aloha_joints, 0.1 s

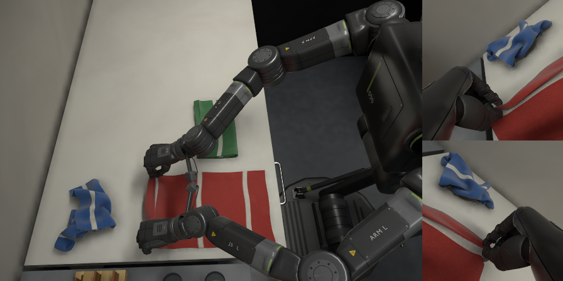R joints 69 2 -84 50 17 -52 73, 686 13 856, 29 0 -96, 96 -1 29, 0, tips 17 38 124, 23 52 126, 3 45 124, -13 47 121, -28 49 110. L joints 67 34 -81 69 26 -40 61, 685 218 855, 28 0 -96, -96 1 -28, 1, tips 15 -36 125, 22 -52 126, 2 -51 126, -12 -47 122, -27 -49 109. Torso joints 319. Base. Camera 483 540 1833, 2 -55 -84, -100 3 -4
[1.161, 0.585, -1.412, 1.197, 0.462, -0.695, 1.062, 0.01, 0.015, -0.036, 0.125, 0.022, -0.052, 0.126, 0.002, -0.051, 0.126, -0.012, -0.047, 0.122, -0.027, -0.049, 0.109, 1.197, 0.031, -1.460, 0.881, 0.302, -0.911, 1.275, 0.00, 0.017, 0.038, 0.124, 0.023, 0.052, 0.126, 0.003, 0.045, 0.124, -0.013, 0.047, 0.121, -0.028, 0.049, 0.110, 0.319, 0.000, 0.000, 0.000]

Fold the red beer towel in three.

[1.169, 0.645, -1.402, 1.322, 0.467, -0.764, 1.077, 0.00, 0.020, -0.073, 0.106, 0.019, -0.030, 0.116, 0.005, -0.040, 0.120, -0.012, -0.047, 0.121, -0.027, -0.049, 0.109, 1.213, 0.087, -1.464, 1.028, 0.311, -1.004, 1.295, 0.00, 0.020, 0.072, 0.106, 0.018, 0.029, 0.115, 0.005, 0.039, 0.120, -0.013, 0.047, 0.121, -0.028, 0.049, 0.110, 0.320, 0.000, 0.000, 0.000]
